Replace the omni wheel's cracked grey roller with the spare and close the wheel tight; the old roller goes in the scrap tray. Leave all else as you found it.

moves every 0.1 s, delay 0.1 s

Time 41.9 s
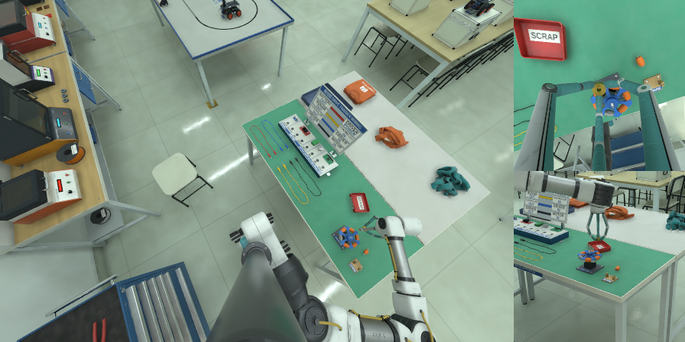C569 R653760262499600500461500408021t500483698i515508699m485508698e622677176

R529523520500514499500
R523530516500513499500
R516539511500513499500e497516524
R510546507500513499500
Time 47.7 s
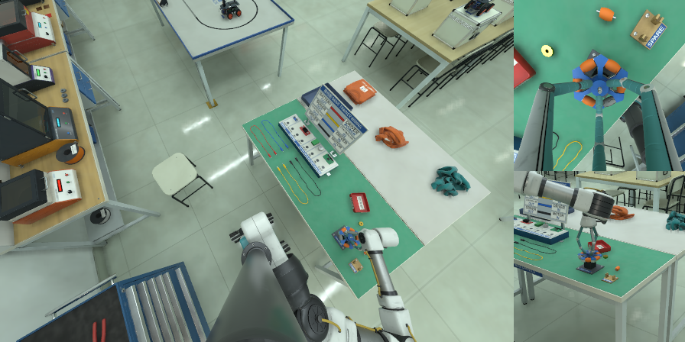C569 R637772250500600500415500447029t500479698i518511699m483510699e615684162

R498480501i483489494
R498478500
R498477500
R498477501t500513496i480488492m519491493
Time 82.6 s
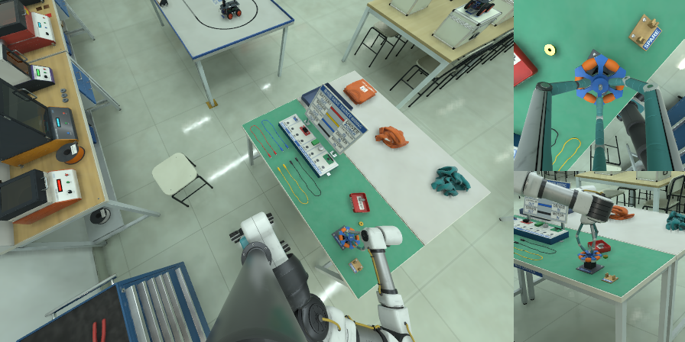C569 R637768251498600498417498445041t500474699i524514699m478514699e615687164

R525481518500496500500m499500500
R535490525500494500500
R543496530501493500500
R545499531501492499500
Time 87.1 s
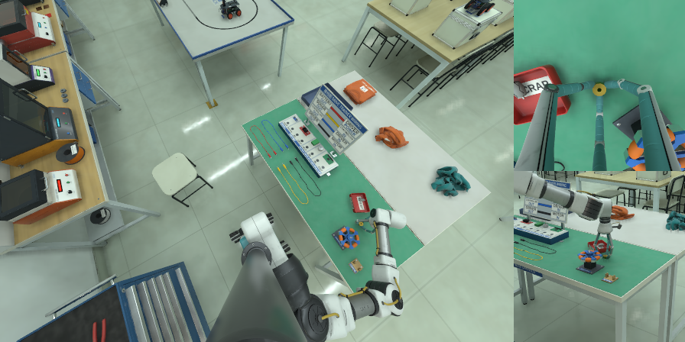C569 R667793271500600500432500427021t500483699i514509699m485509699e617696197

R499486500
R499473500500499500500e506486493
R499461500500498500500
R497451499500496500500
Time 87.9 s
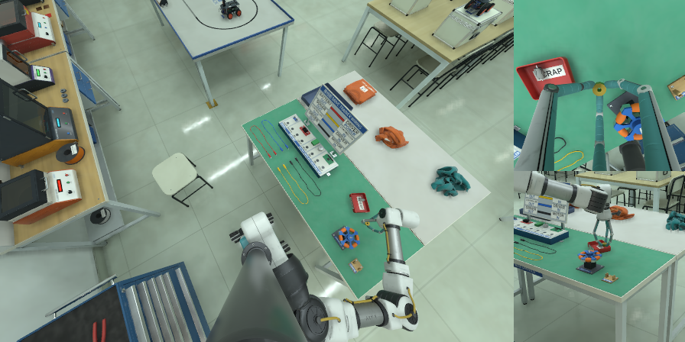C569 R666772270500600500437501422021t500483699i514509699m485509699e621687191

R469470481500493501500t500516494i480486491m519486491
R462479476500492501500
R457486472499492501500m519487492
R452493469499491500500
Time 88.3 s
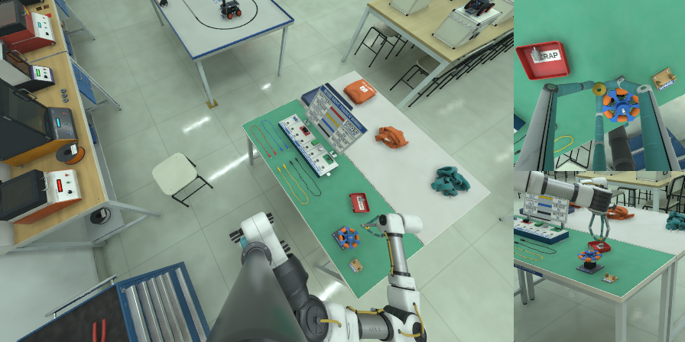C569 R656763263500600501444501417021t500483699i514509699m486509699e621683180

R449497467499492500500
R453501470500493501500t500514496i484488493m515489494
R461502476500495501500t500511497i487490495m512491495e490496469
R475506486
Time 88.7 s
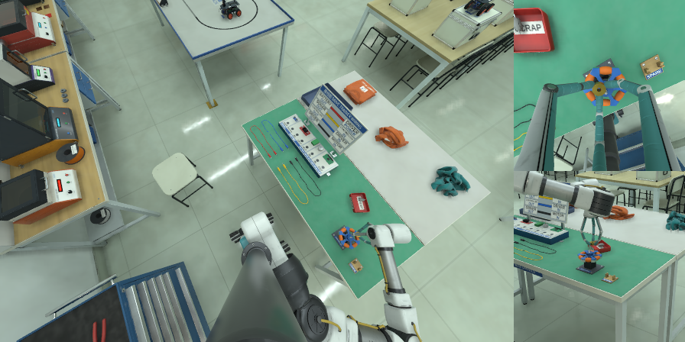C569 R643762254501600500451501413021t500483699i514509699m486509699e617683166

R487507493t500512496
R495506498
R498503500
hold
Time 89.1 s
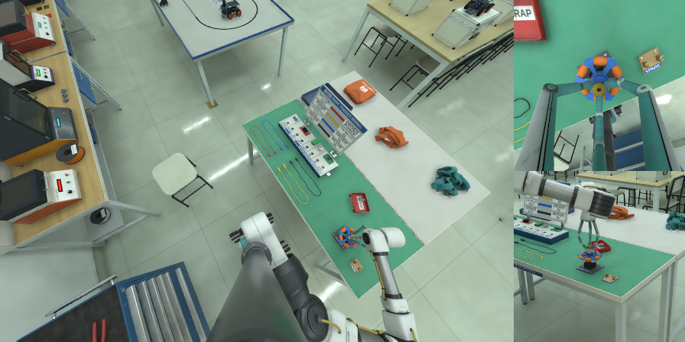C569 R637764250500600500453500412021t500483699i515508699m485509699e616682161

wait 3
R498500500
R498501500
R498503500m512490495
R499504500
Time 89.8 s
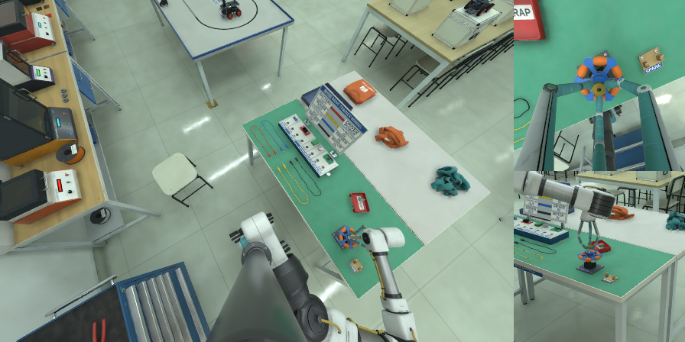C569 R637765250500600500453500412021t500483699i515508699m485509699e616683161

R499505500
R499506500
R498506500
R498505500
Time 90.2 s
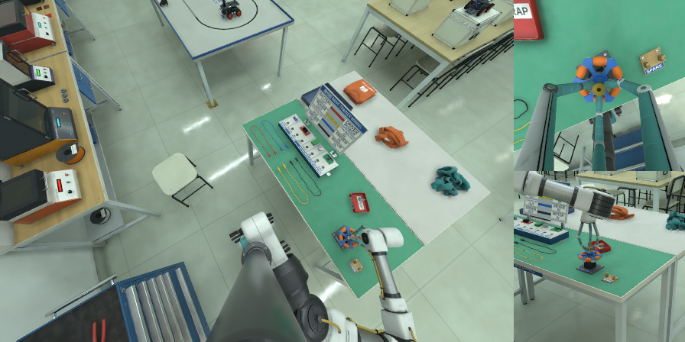C569 R637767250500600500453500412021t500482699i514508699m485508699e615683161

hold
R499500501
Rt500514496i486490494m513490495
Rt500513497i487490495m512490496
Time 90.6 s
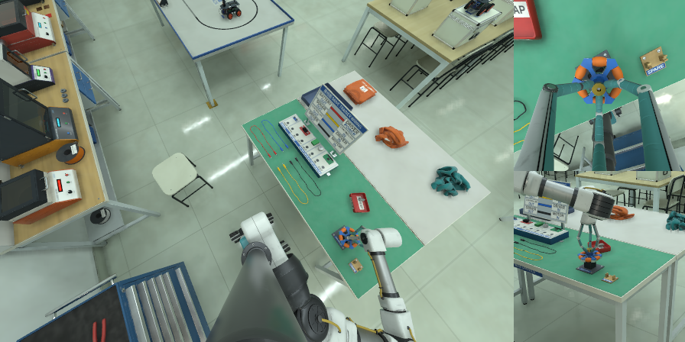C569 R637769250500600500453500412021t500482699i515508699m485508699e615684162

Rm512490495
R499498501500503500500t500513496i486489494m513489494
R498499501500521500500t500514496i485488494m514489494
R498499501500542500500t500514495
R498499501500559500500m514488494
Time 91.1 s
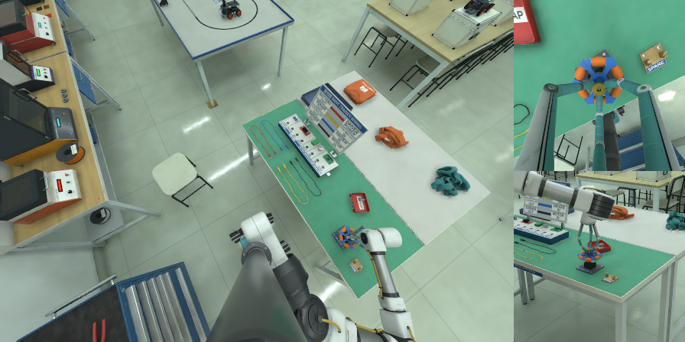C569 R636768250500600500444500417021t500483699i515508699m485508699e615684162

R498499501500566500500
R498499501499568500500
R498498501499568500500i484490493
R499498501499568500500
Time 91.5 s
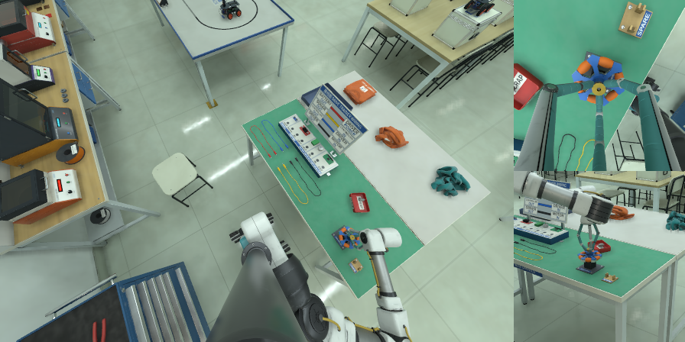C569 R636769250500600500403500477021t500482699i515507699m486508699e614688162

R499499501500568499500
R499499501500569499500e495509499
R498498501500569499500
R499498501500569500500
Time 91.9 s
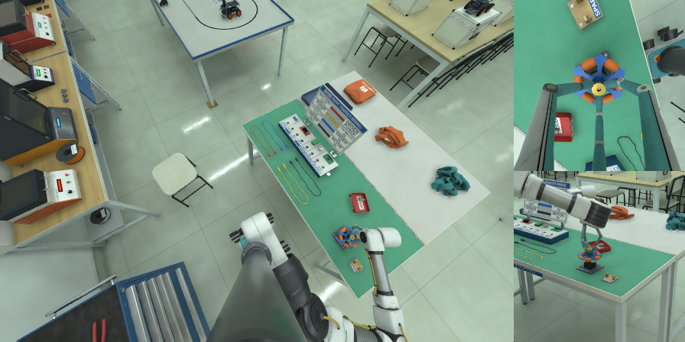C569 R636769250500600500414500552021t500482699i515508699m486508699e612692162

R499499501500568500500
R499499501500568500500
R499499501500568500500i484490494m513487494
R499498501500568500500
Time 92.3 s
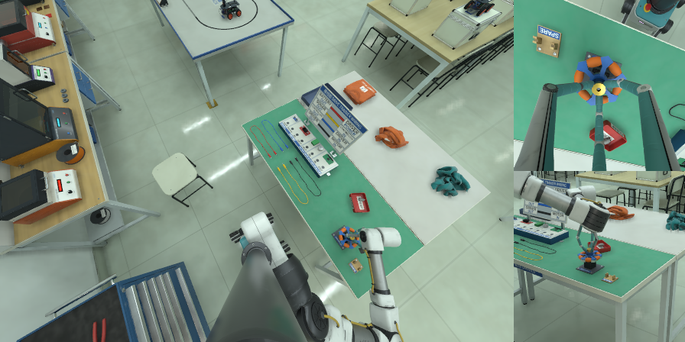C569 R637769250500600500476500597021t500482699i515508699m486508699e610696163

R499498500500568500500
R499499500500568500500
R499499500500569500500e493513502
R499499500500569500500i485489494
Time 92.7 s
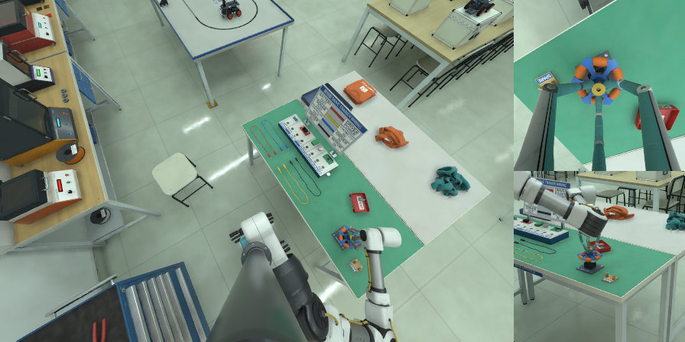C569 R637769250500600500551500586021t500482699i514508699m485507699e608701164

R498499500500568500500
R498498500500568500500
R498498500500568500500
R498499500500568500500t500516495i484489493m515487493
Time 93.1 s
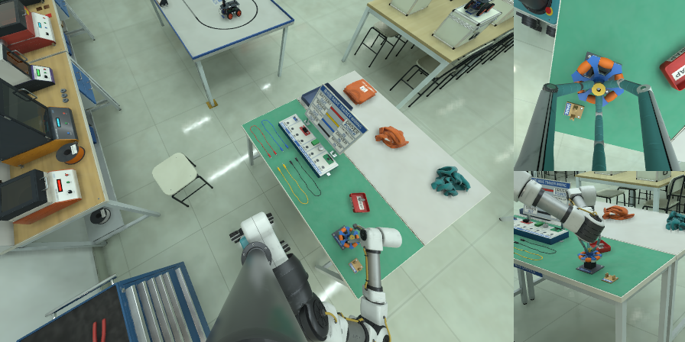C569 R637769250500600500597500526021t500482699i514508699m485508699e605706165

R498499500499568500500t500518494i482487492m518486492e493511504
R498499500499568500500t500520494i479486491m520485491e496506502
R498498500500569500500t500520493i478484490m521483490e499500499
R498498500500569500500e498501498
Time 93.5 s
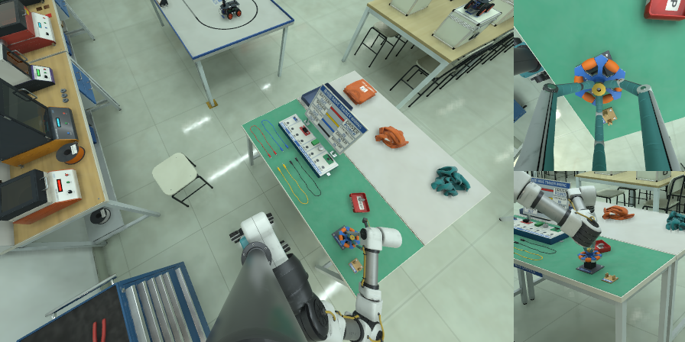C569 R637769250500600500591500459021t500483699i514508699m485508699e602711167

R498498500500565500500t500514496i485489494m513487494
R498498501500546500500t500516495i483487493m516486493
R498498501500525499500t500518494i480486491m518485491
R498498501500509499500t500516495i483487493m516486493
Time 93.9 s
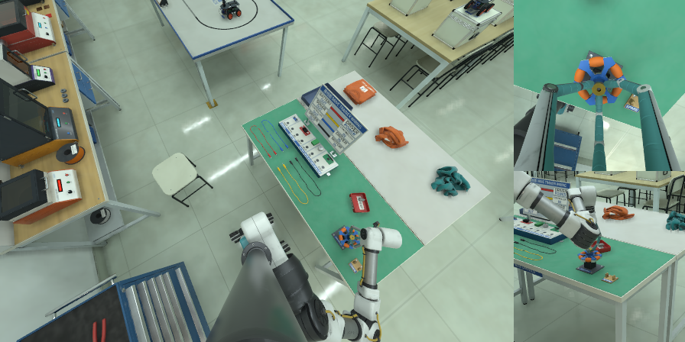C569 R637769250499600500538500407021t500482699i514508699m485508699e601713167

Rt500518494i480486491m518484491
Rt500520493i478485490m520483490
hold
R498499501500488500500t500510497i489492496m510491496
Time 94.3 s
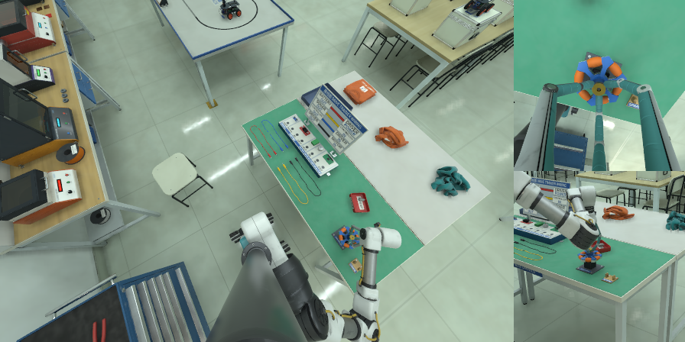C569 R637769250500600500534500406021t500483699i514508699m485508699e600713168

R498499502500468500500t500499500i500499500m500500501
R498498502500448500500i501500500m499500500e512481492
R498499501500436500500t500498500i502500500m499501500
R498499501500432500500t500498500i502499500m499501499
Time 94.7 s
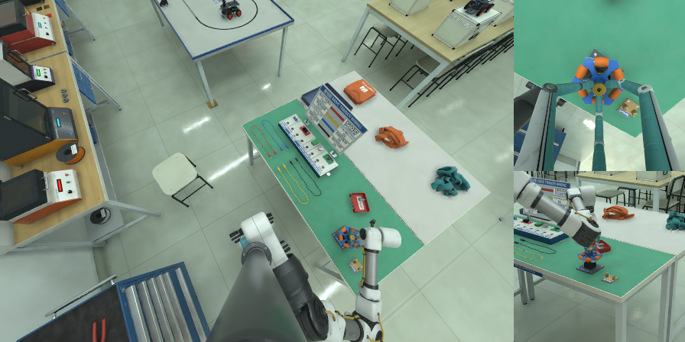C569 R637769250500600500566500425025t500481699i516510700m483509700e602711167

R499499500500432500500t500497500i502500499m499501499
R499498500500432500500t500497500i503501500m498502500
R499498500500432500500m498502500
R499498500500431500500i502502500
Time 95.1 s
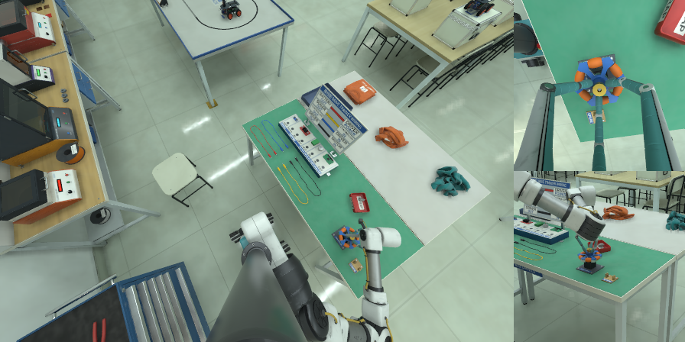C569 R637769250500600500600500492030t500478699i519510699m481510699e606704164

R499499500500431500500t500499500
R499499500500431500500e509482495
R499499501500431500500
R499499500500431500500m500501500
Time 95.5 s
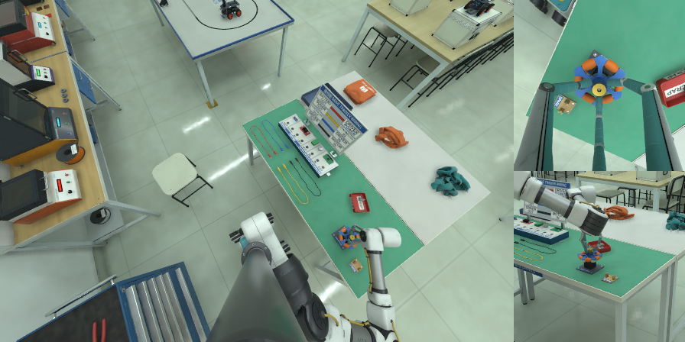C569 R637769250500600500582500558034t500477699i520511699m480511699e609699163

R498499500500431500500
R498498500500432500500
R498498501500432500500
R499498501500432500500
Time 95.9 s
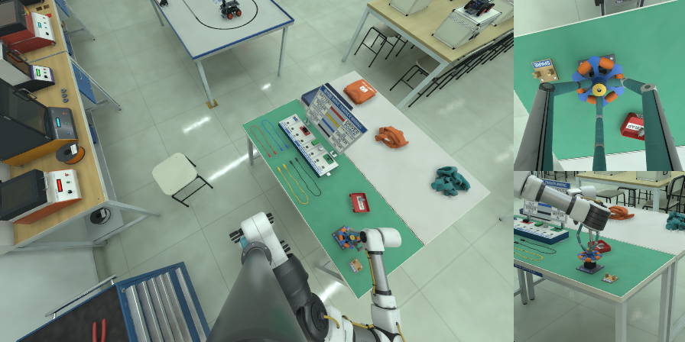C569 R637769250500600500517500599034t500476699i520512699m480512699e611694162

R499499500500431500500
R499499500500431500500e506485498
R499499500500431500500
R499498501500431500500
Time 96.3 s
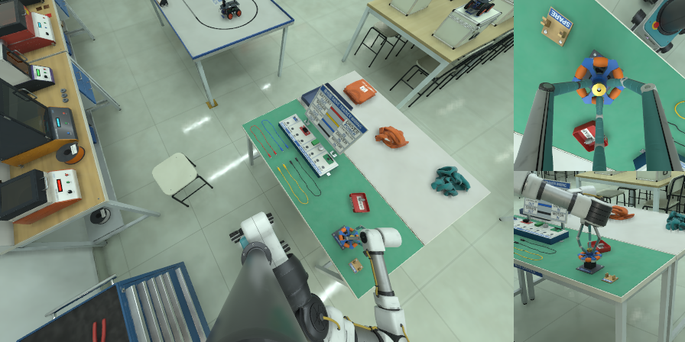C569 R637769250500600500435500576034t500476699i520512699m480512699e613690162

R499498501500431500500
R499499500500431500500
R499499500500431500500
R498499500500432500500
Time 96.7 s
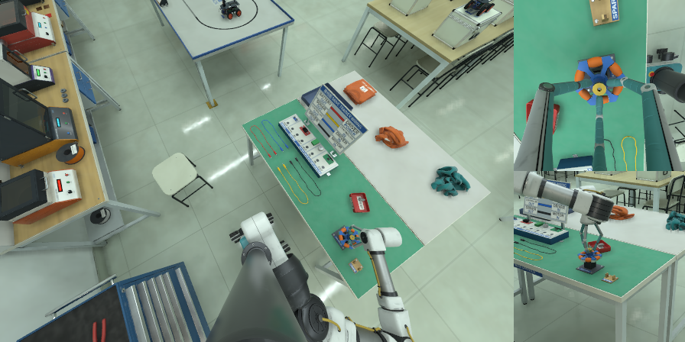C569 R637769250500600500400500507034t500476699i520512699m480512699e615686162

R498499500500432499500
R498498500500431500500e504487498
R499498501501431500500
R499498501500443500500t500505500i496498500m504497500
